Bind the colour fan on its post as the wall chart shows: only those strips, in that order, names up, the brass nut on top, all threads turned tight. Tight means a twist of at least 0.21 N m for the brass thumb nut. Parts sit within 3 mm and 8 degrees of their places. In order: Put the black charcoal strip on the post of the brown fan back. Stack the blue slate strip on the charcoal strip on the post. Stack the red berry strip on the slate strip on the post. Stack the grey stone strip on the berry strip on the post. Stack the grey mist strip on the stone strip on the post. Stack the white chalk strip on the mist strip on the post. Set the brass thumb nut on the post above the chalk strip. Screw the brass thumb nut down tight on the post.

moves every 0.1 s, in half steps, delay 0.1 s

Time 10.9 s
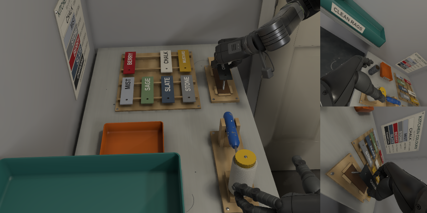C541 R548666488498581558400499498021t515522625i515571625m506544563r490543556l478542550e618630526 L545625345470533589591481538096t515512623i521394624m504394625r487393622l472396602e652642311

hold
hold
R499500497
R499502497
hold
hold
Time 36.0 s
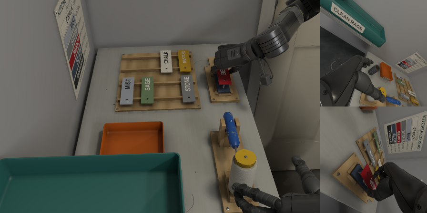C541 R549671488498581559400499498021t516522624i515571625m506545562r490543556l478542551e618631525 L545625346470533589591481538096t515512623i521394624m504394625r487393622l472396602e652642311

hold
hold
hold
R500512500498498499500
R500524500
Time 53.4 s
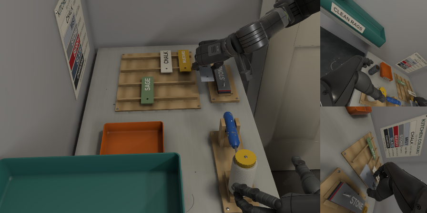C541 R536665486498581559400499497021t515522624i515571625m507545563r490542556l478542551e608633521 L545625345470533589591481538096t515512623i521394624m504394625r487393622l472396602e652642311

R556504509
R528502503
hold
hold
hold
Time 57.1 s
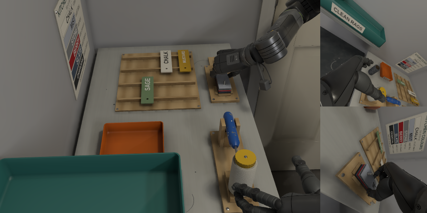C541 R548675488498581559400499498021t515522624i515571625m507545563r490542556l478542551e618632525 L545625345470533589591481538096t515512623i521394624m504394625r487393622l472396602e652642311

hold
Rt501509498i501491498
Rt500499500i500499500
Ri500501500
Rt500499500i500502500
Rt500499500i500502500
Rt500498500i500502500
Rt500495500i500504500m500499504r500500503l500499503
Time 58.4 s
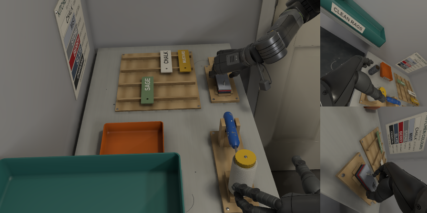C541 R548675488498581559400499498031t515515624i515578625m507544570r490540561l478540556e618632525 L545625345470533589591481538096t515512623i521394624m504394625r487393622l472396602e652642311

R486462509r500500502
R460468524m500500501r500500502
R436480541l500500501
R420484551498500499500r500500501e470468514
R412488556e469470513
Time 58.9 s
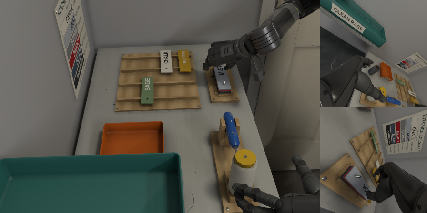C541 R542669492498581559400499498030t515515624i515578625m507543574r490541565l478540558e615628527 L545625345470533589591481538096t515512623i521394624m504394625r487393622l472396602e652642311

R410490557498500499500e467474508
R412498556498500499500l501499501
R412500556497500501500
R414506557
R412510556497500501500
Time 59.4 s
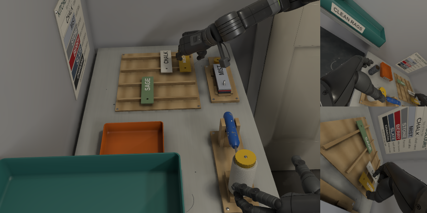C541 R520668506499582558400501498030t515515624i515578625m507543574r490540566l479539560e606623527 L545625346470533589591481538096t515512623i521394624m504394625r487393622l472396602e652642311

R423518548
R437524539
R460522524
hold
R497502501
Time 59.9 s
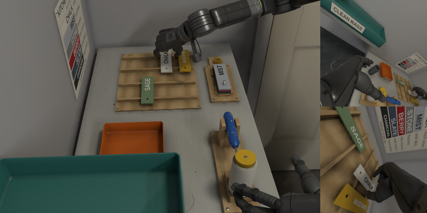C541 R502672517500583556400501498030t515515624i515578625m507543574r490540566l479539560e598625523 L545625346470533589591481538096t515512623i521394624m504394625r487393622l472396602e652642311

hold
hold
R503510499
R501524498
R503528499
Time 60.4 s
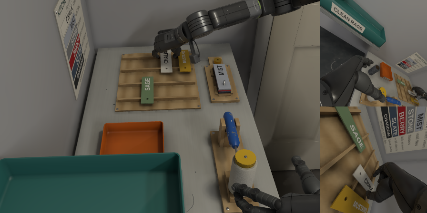C541 R502673518499582557400500498030t515515624i515578625m507543574r490540566l479539560e598625522 L545625345470533589591481538096t515512623i521394624m504394625r487393622l472396602e652642311

R502520496
R503510499
hold
hold
hold
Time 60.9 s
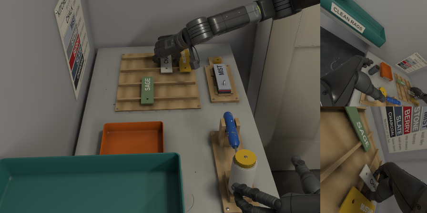C541 R502679518499582557400500498030t515515624i515578625m507543574r490540566l479539560e599627521 L545625345470533589591481538096t515512623i521394624m504394625r487393622l472396602e652642311

hold
R501496498
R501494498
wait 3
Rt500503500i500497500
Rt500505500i500495500
Ri500495500
Rt500504500i500495500
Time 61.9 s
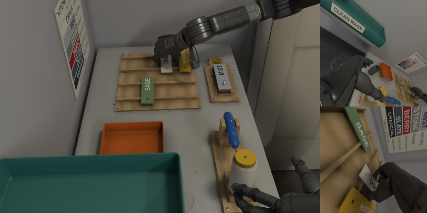C541 R502678517499582557400500498027t515517624i515576625m507543574r490540566l479539560e599627521 L545625345470533589591481538096t515512623i521394624m504394625r487393622l472396602e652642311

Rt500504500i500495500
Rt499500500i500499500
Rt500505499i501494499m500500499l500500499
Rt501512498i502487497m500500497r500500497l500500498
R503494499t502517496i502483495l501500497
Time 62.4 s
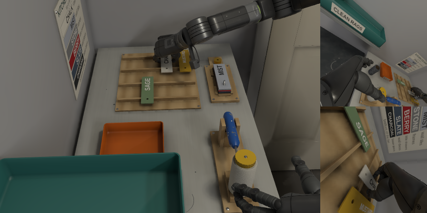C541 R502678517499582557400500498022t515520624i515572625m507543574r490540566l479539559e599627521 L545625345470533589591481538096t515512623i521394624m504394625r487393622l472396602e652642311

R503478499i502484496m500500497r500500497
R506460497t502518496i502483496m500500497r500500497l501501497
R524450483t501518496m500500497r500500497
R551454468m500500497r500500497l500500498
R573458455m500500497r500500497l500500498
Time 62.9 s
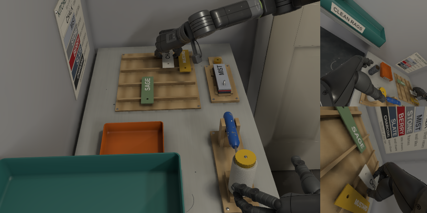C541 R504672516499582557400500498021t515521624i515571625m507543569r490540561l479540555e599625523 L545625345470533589591481538096t515512623i521394624m504394625r487393622l472396602e652642311

R585464445e534482529
R591474441m500500497r500501497l500501498
R591484441
R593492442
R591496441m500501498r499501499l500501499
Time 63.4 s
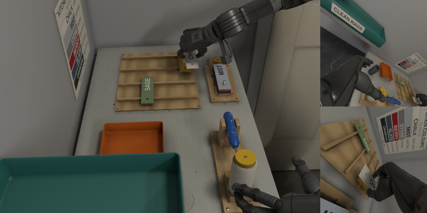C541 R525665503498582557400500498021t515521624i515570625m507543564r491541557l479540552e607622529 L545625345470533589591481538096t515512623i521394624m504394625r487393622l472396602e652642311

R595500439
R591502441
R578504450m500501500r500502499l500501499
R558506462
R532504478
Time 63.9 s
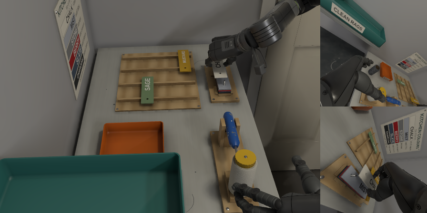C541 R545666490498582557400500498021t515521624i515570625m507545563r490543556l478542551e615627528 L545625345470533589591481538096t515512623i521394624m504394625r487393622l472396602e652642311

R514502491502500501500
hold
R501498498500500500500
hold
hold
